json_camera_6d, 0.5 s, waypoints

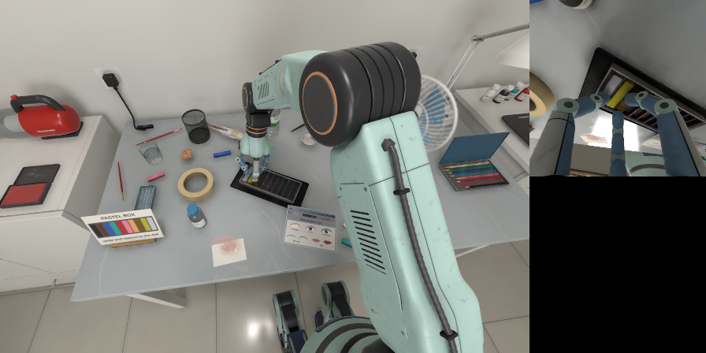R -37 -10 736, -9 76 64, 92 31 -24, 26, tips 0 -22 147, 17 11 145, -17 11 146. Base. Head -10 56. Camera 635, 0 -56 -83
{"arm": {"position": [-0.037, -0.010, 0.736], "rotation": [0.385, -0.570, 0.726, 0.919, 0.311, -0.243], "gripper": 0.026, "thumb": [0.000, -0.022, 0.147], "index": [0.017, 0.011, 0.145], "middle": [-0.017, 0.011, 0.146]}, "base": [0.000, 0.000, 0.000], "head": [-0.176, 0.976]}

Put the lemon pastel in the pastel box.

{"arm": {"position": [-0.037, -0.014, 0.731], "rotation": [0.385, -0.570, 0.726, 0.919, 0.311, -0.243], "gripper": 0.033, "thumb": [0.000, -0.025, 0.147], "index": [0.023, 0.013, 0.147], "middle": [-0.022, 0.013, 0.146]}, "base": [0.000, 0.000, 0.000], "head": [-0.176, 0.976]}
